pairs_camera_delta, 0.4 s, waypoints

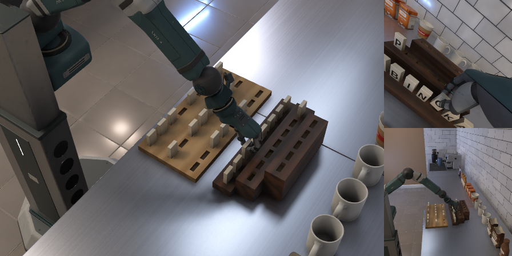R 152 44 1465, 7 59 81, 80 45 -39, 7, tips 15 37 124, 24 59 125, 6 58 125. Base. Camera 2099, -2 -65 -76

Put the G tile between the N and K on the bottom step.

position x=+0 y=+4 z=+5 rotation rx=-0.2 ry=+0.2 rz=+0.0 grip=-7 thumb thumb_x=+2 thumb_y=+16 thumb_z=-6 index index_x=-1 index_y=-7 index_z=-2 middle middle_x=+0 middle_y=-8 middle_z=-3 | base forward=+0 left=+0 turn_left=+0.0
